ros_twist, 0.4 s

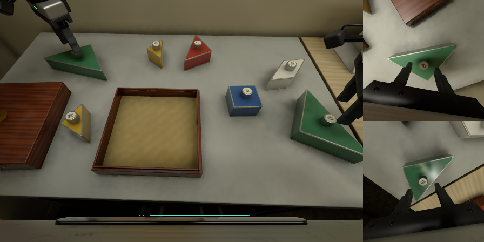R 323 -350 969, -7 -14 -99, 90 -44 0, 56. L 571 333 954, 0 0 -100, 65 76 0, 56. Base. Head 0 58. Camera 109 0 1259, 53 0 -85, 0 -100 0

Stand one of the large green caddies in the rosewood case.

right_twist: {linear: {x: 0.000, y: 0.000, z: 0.000}, angular: {x: 0.00, y: 0.00, z: 0.00}}
right_gripper: {position: 0.056}
left_twist: {linear: {x: -0.002, y: 0.002, z: -0.069}, angular: {x: 0.00, y: 0.00, z: -0.02}}
left_gripper: {position: 0.040}
cmd_vel: {linear: {x: 0.000, y: 0.000}, angular: {z: 0.000}}
head: {pan: 0.00, tilt: 0.00}
